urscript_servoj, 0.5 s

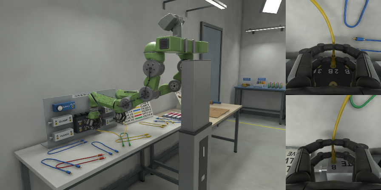R joints -28 27 31 36 34 -110 -27, 575 54 66, 5 0 -100, 0 100 0, 0, tips 19 -8 131, 18 7 131, -18 11 130, -18 -12 130. L joints 15 14 36 51 43 -123 -62, 575 325 78, 4 0 -100, 0 100 0, 0, tips 19 7 132, 18 -7 132, -18 -11 131, -18 12 131. Torso joints 814. Base. Camera -664 1188 578, 64 -75 -16, -76 -65 -2
servoj([-0.4800, 0.4625, 0.5344, 0.6275, 0.5992, -1.9227, -0.4717]) # right
rq_move(255) # right
set_thumb([0.019, -0.008, 0.131]) # right
set_index([0.018, 0.007, 0.131]) # right
set_middle([-0.018, 0.011, 0.130]) # right
set_ring([-0.018, -0.012, 0.130]) # right
servoj([0.2555, 0.2451, 0.6333, 0.8883, 0.7512, -2.1439, -1.0828]) # left
rq_move(255) # left
set_thumb([0.019, 0.007, 0.132]) # left
set_index([0.018, -0.007, 0.132]) # left
set_middle([-0.018, -0.011, 0.131]) # left
set_ring([-0.018, 0.012, 0.131]) # left
set_torso([0.814])
set_base([0.000, 0.000, 0.0000])

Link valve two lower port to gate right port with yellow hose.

servoj([-0.4611, 0.6099, 0.4234, 0.5396, 0.5621, -1.8475, -0.5258]) # right
set_thumb([0.018, 0.013, 0.113]) # right
set_index([0.018, -0.024, 0.102]) # right
set_middle([-0.018, -0.018, 0.106]) # right
set_ring([-0.018, 0.018, 0.106]) # right
servoj([0.2453, 0.3543, 0.5701, 0.8153, 0.7229, -2.0866, -1.1076]) # left
set_thumb([0.018, -0.016, 0.112]) # left
set_index([0.018, 0.026, 0.101]) # left
set_middle([-0.018, 0.019, 0.105]) # left
set_ring([-0.018, -0.019, 0.105]) # left
set_base([0.000, 0.000, 0.0006])
